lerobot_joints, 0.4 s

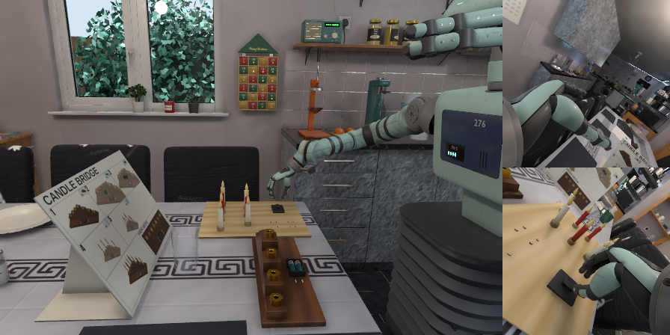R joints 10 70 -16 107 59 -54 49, 478 -411 64, 7 1 -100, 100 0 7, 22, tips 13 22 104, 20 57 105, 6 56 105. L joints 14 77 34 138 69 -85 156, 457 355 505, 85 -51 -15, -52 -85 -4, 81, tips 13 10 103, 18 -89 104, 3 -89 105. Torso joints 233. Base. Camera 637 672 464, -5 -96 -26, -100 5 2
{"right_j1.pos": 10.2, "right_j2.pos": 70.4, "right_j3.pos": -16.3, "right_j4.pos": 107.1, "right_j5.pos": 59.4, "right_j6.pos": -54.3, "right_j7.pos": 48.9, "right_grip.pos": 27, "right_thumb_x.pos": 12.9, "right_thumb_y.pos": 22.3, "right_thumb_z.pos": 104.3, "right_index_x.pos": 20.2, "right_index_y.pos": 56.5, "right_index_z.pos": 105.4, "right_middle_x.pos": 5.7, "right_middle_y.pos": 56.5, "right_middle_z.pos": 105.0, "left_j1.pos": 14.2, "left_j2.pos": 76.6, "left_j3.pos": 34.1, "left_j4.pos": 137.9, "left_j5.pos": 68.6, "left_j6.pos": -84.9, "left_j7.pos": 156.4, "left_grip.pos": 100, "left_thumb_x.pos": 12.7, "left_thumb_y.pos": 10.3, "left_thumb_z.pos": 103.3, "left_index_x.pos": 17.8, "left_index_y.pos": -89.0, "left_index_z.pos": 104.3, "left_middle_x.pos": 3.4, "left_middle_y.pos": -89.5, "left_middle_z.pos": 105.3, "t1.pos": 233.0, "forward.pos": 0.0, "left.pos": 0.0, "turn_left.pos": 0.0}

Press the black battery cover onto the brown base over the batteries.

{"right_j1.pos": 10.3, "right_j2.pos": 69.8, "right_j3.pos": -16.6, "right_j4.pos": 106.9, "right_j5.pos": 58.7, "right_j6.pos": -54.3, "right_j7.pos": 49.0, "right_grip.pos": 27, "right_thumb_x.pos": 13.0, "right_thumb_y.pos": 22.4, "right_thumb_z.pos": 104.4, "right_index_x.pos": 19.6, "right_index_y.pos": 56.2, "right_index_z.pos": 105.5, "right_middle_x.pos": 5.2, "right_middle_y.pos": 57.0, "right_middle_z.pos": 104.7, "left_j1.pos": 14.2, "left_j2.pos": 76.6, "left_j3.pos": 34.0, "left_j4.pos": 137.9, "left_j5.pos": 68.5, "left_j6.pos": -84.8, "left_j7.pos": 156.4, "left_grip.pos": 100, "left_thumb_x.pos": 12.7, "left_thumb_y.pos": 10.2, "left_thumb_z.pos": 103.3, "left_index_x.pos": 17.8, "left_index_y.pos": -89.0, "left_index_z.pos": 104.3, "left_middle_x.pos": 3.4, "left_middle_y.pos": -89.4, "left_middle_z.pos": 105.3, "t1.pos": 233.1, "forward.pos": 0.0, "left.pos": 0.0, "turn_left.pos": 0.0}
